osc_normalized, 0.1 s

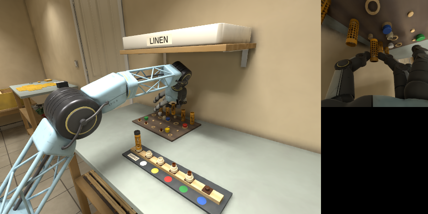R 887 271 98, 27 59 -76, -88 48 5, 16, tips 0 -22 175, 30 107 170, 0 17 178, -30 107 170. Camera 358 -481 416, 48 81 -33, 85 -52 -5

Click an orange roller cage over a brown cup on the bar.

[-0.106, -0.048, 0.019, 0.001, -0.001, -0.060, 0.99, 0.000, 0.000, 0.000, 0.000, -0.015, 0.006, 0.000, 0.000, 0.000, 0.000, -0.015, 0.009]
